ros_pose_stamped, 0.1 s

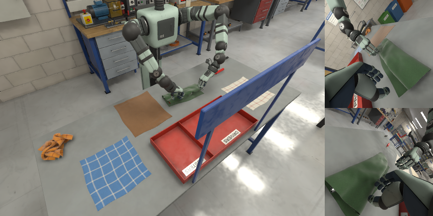R 480 -178 43, 0 0 -100, 5 100 0, 26, tips 13 20 104, 17 58 105, 3 59 105, -10 59 102. L 519 16 71, 0 -1 -100, -3 100 -1, 26, tips 13 -20 104, 17 -59 105, 4 -59 105, -10 -59 102. Base. Camera 1077 -709 770, -57 40 -72, 59 81 -1
right_pose: {position: {x: 0.4798, y: -0.1778, z: 0.0430}, orientation: {x: 0.026, y: 1.000, z: -0.001, w: 0.001}}
right_gripper: {position: 0.0255}
right_thumb: {thumb_x: 0.0125, thumb_y: 0.0202, thumb_z: 0.1042}
right_index: {index_x: 0.0172, index_y: 0.0581, index_z: 0.1053}
right_middle: {middle_x: 0.0035, middle_y: 0.0585, middle_z: 0.1050}
right_ring: {ring_x: -0.0104, ring_y: 0.0593, ring_z: 0.1025}
left_pose: {position: {x: 0.5189, y: 0.0155, z: 0.0711}, orientation: {x: -0.013, y: 1.000, z: -0.005, w: 0.000}}
left_gripper: {position: 0.0260}
left_thumb: {thumb_x: 0.0126, thumb_y: -0.0202, thumb_z: 0.1041}
left_index: {index_x: 0.0174, index_y: -0.0588, index_z: 0.1052}
left_middle: {middle_x: 0.0036, middle_y: -0.0587, middle_z: 0.1050}
left_ring: {ring_x: -0.0104, ring_y: -0.0589, ring_z: 0.1023}
base: {forward: 0.0000, left: 0.0000, turn_left: 0.000}

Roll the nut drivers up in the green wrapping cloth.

right_pose: {position: {x: 0.4747, y: -0.1777, z: 0.0417}, orientation: {x: 0.026, y: 1.000, z: -0.002, w: 0.000}}
right_gripper: {position: 0.0261}
right_thumb: {thumb_x: 0.0127, thumb_y: 0.0201, thumb_z: 0.1042}
right_index: {index_x: 0.0172, index_y: 0.0589, index_z: 0.1055}
right_middle: {middle_x: 0.0035, middle_y: 0.0586, middle_z: 0.1049}
right_ring: {ring_x: -0.0104, ring_y: 0.0593, ring_z: 0.1024}
left_gripper: {position: 0.0262}
left_thumb: {thumb_x: 0.0128, thumb_y: -0.0205, thumb_z: 0.1043}
left_index: {index_x: 0.0174, index_y: -0.0589, index_z: 0.1051}
left_middle: {middle_x: 0.0036, middle_y: -0.0587, middle_z: 0.1051}
